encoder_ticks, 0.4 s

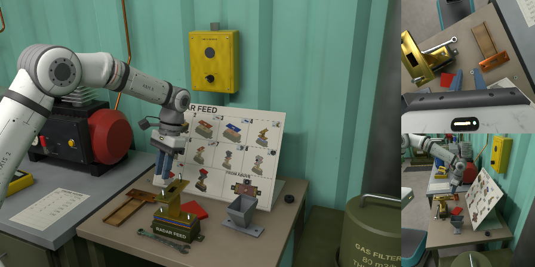R joints -5 38 82 3 78 8, 605 56 127, -31 3 -95, 8 100 0, 26. Torso joints 424. Camera 68 -677 612, 64 67 -38, 71 -71 -5
1996,2475,2979,2084,2940,2140,26,424

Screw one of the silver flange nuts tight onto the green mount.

1990,2573,2945,2098,2893,2165,26,424
